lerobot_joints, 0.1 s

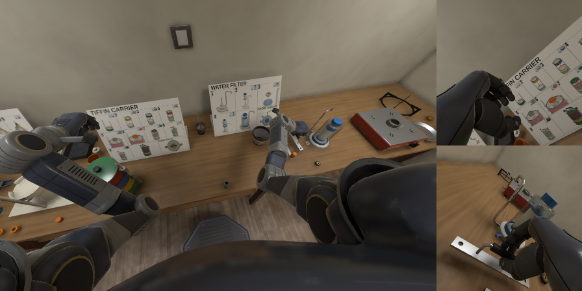R joints 13 33 22 50 -68 -59 80, 509 -562 72, 2 -34 -94, 3 -94 34, 9, tips 15 33 124, 24 57 125, 7 58 125, -10 40 60, -21 39 54. L joints 4 29 29 117 13 -92 -33, 502 350 331, 33 11 -94, -94 1 -33, 27, tips 15 -25 124, 21 -68 125, 4 -68 126, -12 -68 122, -27 -71 109. Torso joints 677. Base. Camera 102 -15 744, 52 -11 -84, -21 -98 0
{"right_j1.pos": 12.7, "right_j2.pos": 32.9, "right_j3.pos": 21.7, "right_j4.pos": 50.3, "right_j5.pos": -67.8, "right_j6.pos": -58.7, "right_j7.pos": 79.5, "right_grip.pos": 10, "right_thumb_x.pos": 15.4, "right_thumb_y.pos": 33.1, "right_thumb_z.pos": 124.0, "right_index_x.pos": 24.2, "right_index_y.pos": 57.0, "right_index_z.pos": 125.4, "right_middle_x.pos": 6.6, "right_middle_y.pos": 57.5, "right_middle_z.pos": 125.3, "right_ring_x.pos": -9.6, "right_ring_y.pos": 39.6, "right_ring_z.pos": 59.6, "right_little_x.pos": -21.0, "right_little_y.pos": 39.2, "right_little_z.pos": 53.9, "left_j1.pos": 4.4, "left_j2.pos": 29.1, "left_j3.pos": 29.3, "left_j4.pos": 117.0, "left_j5.pos": 12.5, "left_j6.pos": -92.2, "left_j7.pos": -32.6, "left_grip.pos": 29, "left_thumb_x.pos": 15.4, "left_thumb_y.pos": -25.4, "left_thumb_z.pos": 124.3, "left_index_x.pos": 21.1, "left_index_y.pos": -67.9, "left_index_z.pos": 125.2, "left_middle_x.pos": 4.4, "left_middle_y.pos": -67.6, "left_middle_z.pos": 125.6, "left_ring_x.pos": -12.0, "left_ring_y.pos": -68.0, "left_ring_z.pos": 121.6, "left_little_x.pos": -27.2, "left_little_y.pos": -70.5, "left_little_z.pos": 109.4, "t1.pos": 676.8, "forward.pos": 0.0, "left.pos": 0.0, "turn_left.pos": 0.0}

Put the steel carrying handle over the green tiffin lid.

{"right_j1.pos": 8.8, "right_j2.pos": 30.7, "right_j3.pos": 21.9, "right_j4.pos": 60.0, "right_j5.pos": -63.4, "right_j6.pos": -62.1, "right_j7.pos": 71.8, "right_grip.pos": 0, "right_thumb_x.pos": 17.4, "right_thumb_y.pos": 52.1, "right_thumb_z.pos": 117.1, "right_index_x.pos": 21.9, "right_index_y.pos": 46.6, "right_index_z.pos": 121.5, "right_middle_x.pos": 5.8, "right_middle_y.pos": 47.8, "right_middle_z.pos": 121.1, "right_ring_x.pos": -9.6, "right_ring_y.pos": 40.6, "right_ring_z.pos": 57.3, "right_little_x.pos": -20.6, "right_little_y.pos": 40.1, "right_little_z.pos": 52.4, "left_j1.pos": 4.5, "left_j2.pos": 29.1, "left_j3.pos": 29.3, "left_j4.pos": 116.9, "left_j5.pos": 12.6, "left_j6.pos": -92.2, "left_j7.pos": -32.7, "left_grip.pos": 28, "left_thumb_x.pos": 15.4, "left_thumb_y.pos": -25.4, "left_thumb_z.pos": 124.3, "left_index_x.pos": 20.9, "left_index_y.pos": -68.6, "left_index_z.pos": 125.8, "left_middle_x.pos": 4.4, "left_middle_y.pos": -67.5, "left_middle_z.pos": 125.6, "left_ring_x.pos": -12.0, "left_ring_y.pos": -68.0, "left_ring_z.pos": 121.6, "left_little_x.pos": -27.2, "left_little_y.pos": -70.5, "left_little_z.pos": 109.4, "t1.pos": 676.9, "forward.pos": 0.0, "left.pos": -0.1, "turn_left.pos": 0.0}
